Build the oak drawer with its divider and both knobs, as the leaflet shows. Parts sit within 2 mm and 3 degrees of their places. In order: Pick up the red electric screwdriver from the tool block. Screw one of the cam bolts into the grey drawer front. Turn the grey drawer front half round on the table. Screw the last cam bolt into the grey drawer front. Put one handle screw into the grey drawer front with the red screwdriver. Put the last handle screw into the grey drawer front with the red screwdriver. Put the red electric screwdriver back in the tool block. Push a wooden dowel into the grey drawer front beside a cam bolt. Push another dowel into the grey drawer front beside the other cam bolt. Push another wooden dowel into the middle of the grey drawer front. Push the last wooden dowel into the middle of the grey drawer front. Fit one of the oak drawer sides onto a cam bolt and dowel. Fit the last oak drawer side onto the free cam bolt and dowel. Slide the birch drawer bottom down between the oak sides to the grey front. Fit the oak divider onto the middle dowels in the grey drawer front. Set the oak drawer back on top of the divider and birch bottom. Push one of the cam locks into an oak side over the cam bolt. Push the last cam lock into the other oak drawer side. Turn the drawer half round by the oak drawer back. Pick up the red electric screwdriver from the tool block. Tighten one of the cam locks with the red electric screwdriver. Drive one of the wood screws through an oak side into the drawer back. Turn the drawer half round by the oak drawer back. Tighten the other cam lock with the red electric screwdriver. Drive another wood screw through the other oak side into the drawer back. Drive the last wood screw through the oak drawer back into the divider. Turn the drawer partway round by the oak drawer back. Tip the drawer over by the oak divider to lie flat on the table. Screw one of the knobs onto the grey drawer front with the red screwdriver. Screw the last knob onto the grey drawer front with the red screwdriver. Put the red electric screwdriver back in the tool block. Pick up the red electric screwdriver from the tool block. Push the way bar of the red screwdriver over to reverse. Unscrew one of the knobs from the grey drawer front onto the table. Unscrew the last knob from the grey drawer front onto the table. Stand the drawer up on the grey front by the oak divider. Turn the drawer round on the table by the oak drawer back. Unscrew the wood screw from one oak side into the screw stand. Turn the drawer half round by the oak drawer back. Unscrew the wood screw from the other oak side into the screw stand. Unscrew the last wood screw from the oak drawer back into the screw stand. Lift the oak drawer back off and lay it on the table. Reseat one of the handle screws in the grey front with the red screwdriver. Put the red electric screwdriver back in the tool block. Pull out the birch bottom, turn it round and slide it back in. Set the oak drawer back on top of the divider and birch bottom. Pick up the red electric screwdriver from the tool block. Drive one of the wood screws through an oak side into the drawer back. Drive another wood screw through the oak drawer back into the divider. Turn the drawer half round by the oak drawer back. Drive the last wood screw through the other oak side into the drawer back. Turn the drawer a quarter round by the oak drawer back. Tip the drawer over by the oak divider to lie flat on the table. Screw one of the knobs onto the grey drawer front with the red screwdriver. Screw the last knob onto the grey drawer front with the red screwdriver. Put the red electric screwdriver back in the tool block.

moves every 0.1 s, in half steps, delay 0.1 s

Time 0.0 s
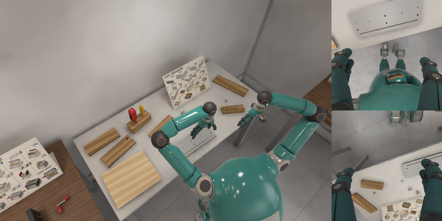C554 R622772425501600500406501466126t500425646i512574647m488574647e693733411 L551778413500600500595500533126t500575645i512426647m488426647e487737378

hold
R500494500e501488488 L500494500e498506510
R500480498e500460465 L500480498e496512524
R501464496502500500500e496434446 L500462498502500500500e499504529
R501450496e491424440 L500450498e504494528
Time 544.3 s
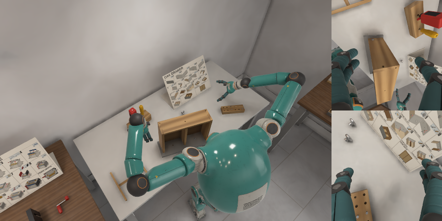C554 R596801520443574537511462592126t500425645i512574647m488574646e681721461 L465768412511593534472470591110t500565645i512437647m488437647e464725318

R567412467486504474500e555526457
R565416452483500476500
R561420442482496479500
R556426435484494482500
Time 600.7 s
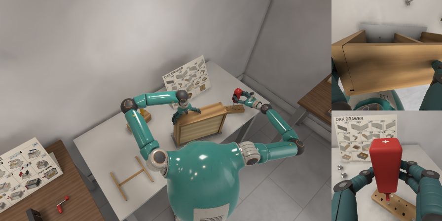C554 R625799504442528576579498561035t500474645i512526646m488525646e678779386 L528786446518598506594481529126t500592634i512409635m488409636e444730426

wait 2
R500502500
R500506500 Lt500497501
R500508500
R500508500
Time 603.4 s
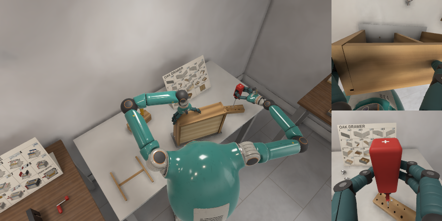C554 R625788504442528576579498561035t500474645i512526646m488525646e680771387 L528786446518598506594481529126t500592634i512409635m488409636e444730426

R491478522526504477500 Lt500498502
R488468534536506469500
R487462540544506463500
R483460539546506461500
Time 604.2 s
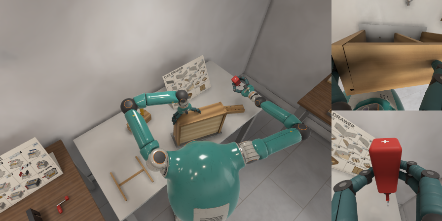C554 R620772516455506589567436538035t500473645i512525646m488525646e677753397 L527786446518598506594481529126t500592634i512409635m488409636e444730426

R463434510550498462500 Lt500497502
R460438505550498460500
R455440498550496460500
R453440489548494462500
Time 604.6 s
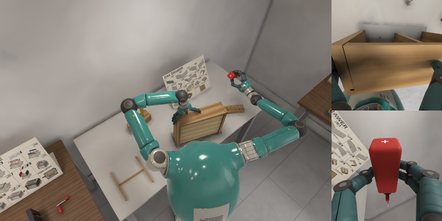C554 R612759518454486588544411509035t500473645i512525646m488525646e675755402 L528786446518598506594481529126t500592634i512409635m488409636e444730426

R452442485548494462500
R449444482548492462500
R447452479548490462500 Lt500497501
R448458476546490461500
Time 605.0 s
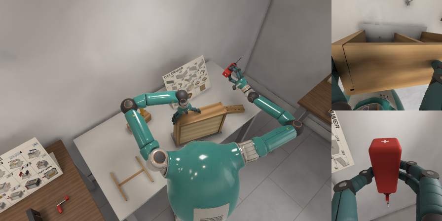C554 R601746514444471577517404477035t500473645i512525646m488525646e674759406 L528786446518598506594481529126t500592634i512409635m488409636e444730426

R447466471546488460500
R448472467546486460500
R449476465546484460500 Lt500497502
R451480464547484458500
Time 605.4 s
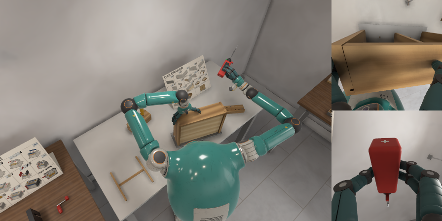C554 R590739508428466561494416446035t500473645i512525646m488525646e672757410 L528786446518598506594481529126t500592634i512409635m488409636e444730426

R457490463545484457500
R467502466541482456500
R471512465542480454500i500464482m500464482 Lt500497503
R475516465542480454500
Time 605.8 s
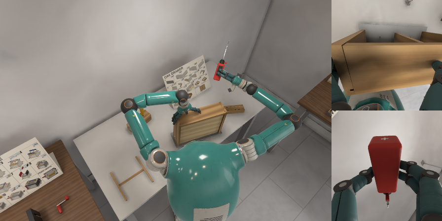C554 R580737500412474541480443420035t500473645i512525646m488525645e670752412 L528786446518598506594481529126t500592634i512409635m488409636e444730426

R485522468537480455500
R494526472536478453500
R508534475534478450500
R522540478532476450500
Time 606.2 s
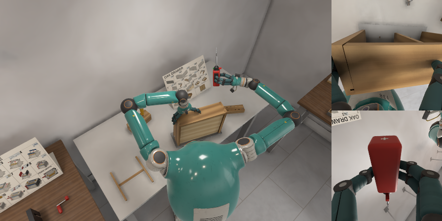C554 R577742492402498522479476405035t500473645i512525646m488525645e669747414 L527786446518598506594481529126t500592635i512409635m488409636e444730426

R533544481530476450500
R539544482526478449500
R554544488523478448500
R572542490521478447500e495480503
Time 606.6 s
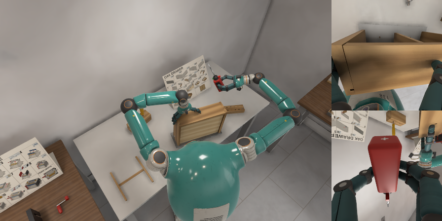C554 R582751488404527510490501400035t500473645i512525646m488525645e668743415 L528786446518598506594481529126t500592635i512409635m488409636e444730426

R588542494517478444500e493480503
R598538494513478444500e495484505 Lt500496501
R604532494508480447500e492488506
R606522494504484449500t500543478m500464483e493488504 Lt500497501
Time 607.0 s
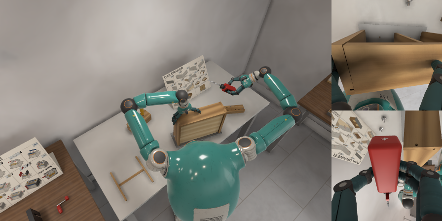C554 R599762486422562502510515402035t500473645i512525646m488525645e666739415 L528786446518598506594481530126t500592635i512409635m488409636e444730426

R609512493501488453500e493486503
R613508492498490454500
R607512490495490458500
R593522491497492462500 Lt500497503
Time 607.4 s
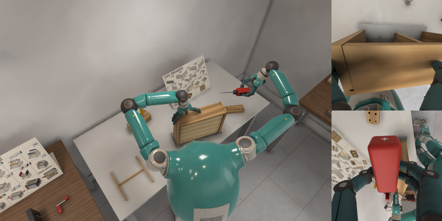C554 R623767484450586496526511404035t500473645i512525646m488525645e665737416 L528786446518598506594481530126t500592634i512409635m488409636e444730426

R563548494498494475500
R536568496499496485500
R517566498
R506544499
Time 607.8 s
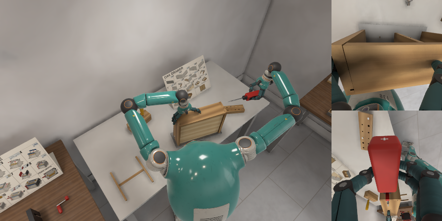C554 R641775482471595492532501405035t500473645i512525646m488524645e666738415 L527786446518598506594481530126t500592634i512409635m488409636e444730426

R500520500500500500500
hold
R498498500
hold
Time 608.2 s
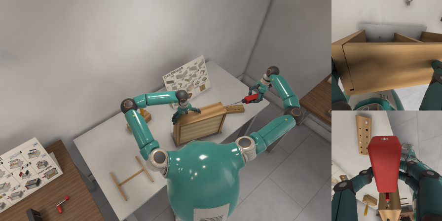C554 R642783482473596492532501405035t500473645i512525646m488524645e667739414 L528786446518598506594481530126t500592635i512409635m488409636e444730426

hold
hold
R492500500
R484500500
R479500501
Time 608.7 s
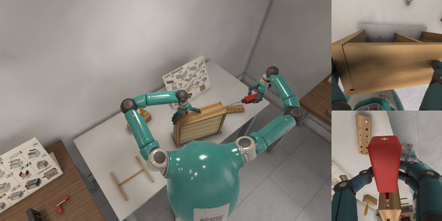C554 R641783482473596492532501405035t500473645i512525646m488524645e667739414 L528786446518598506594481530126t500592635i512409635m488409636e444730426

R481498502
R487498501
hold
hold
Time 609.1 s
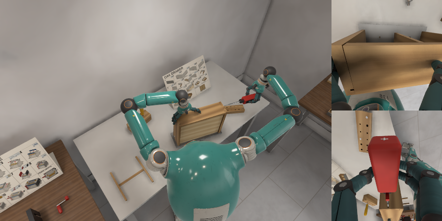C554 R638784482473596492532501405035t500473645i512525646m488524645e667739415 L528786446518598506594481530126t500592635i512409635m488409636e444730426

hold
R500496500t500543476i500464483m500465483
R498496500
Lt500497501
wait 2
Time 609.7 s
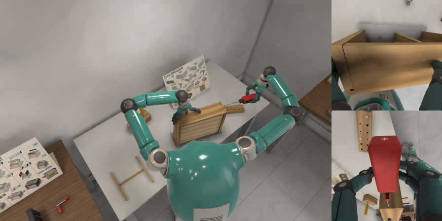C554 R637783482473596492532501405035t500473645i512525646m488525645e667739415 L528786446518598506594481530126t500592634i512409635m488409636e444730426

Lt500497502
hold
R496498499
R492498498
R491498496
R491498496
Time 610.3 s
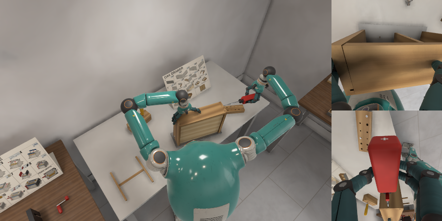C554 R637783482473596492532501405035t500473645i512525646m488525645e667739415 L528786446518598506594481530126t500592634i512409635m488409636e444730426

R491498496 Lt500497503
R490498498
R488498497
R489498495
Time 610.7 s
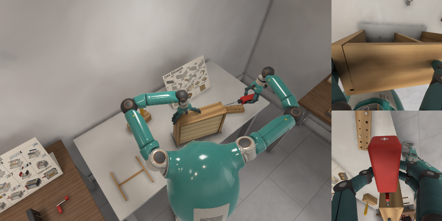C554 R635783481473596492532501405035t500473645i512525646m488525645e667739415 L527786446518598506594481530126t500592635i512409635m488409636e444730426

R489498495
R491498496
R490498498
R488498497 Lt500497501
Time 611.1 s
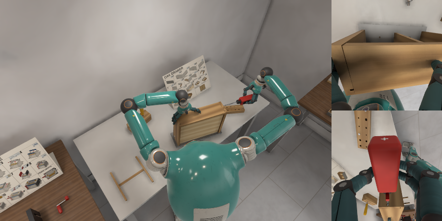C554 R633783481474596492532501405035t500473645i512525646m488525645e667739414 L528786446518598506594481530126t500592635i512409635m488409636e444730426

R500498500 L500500500500500500500t500498501
hold
R504498501
hold
